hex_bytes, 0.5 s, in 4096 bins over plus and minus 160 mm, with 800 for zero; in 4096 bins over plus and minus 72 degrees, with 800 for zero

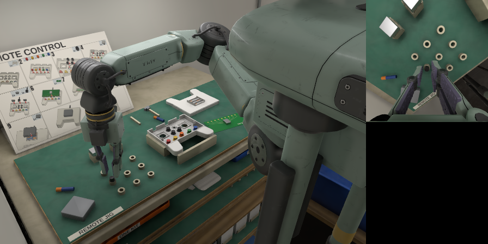R -189 488 567, 0 100 0, 100 0 -7, 20. Base. Camera 551, -1 53 85, 100 1 0

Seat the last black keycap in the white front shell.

7F87F5885800800800D4D800800800
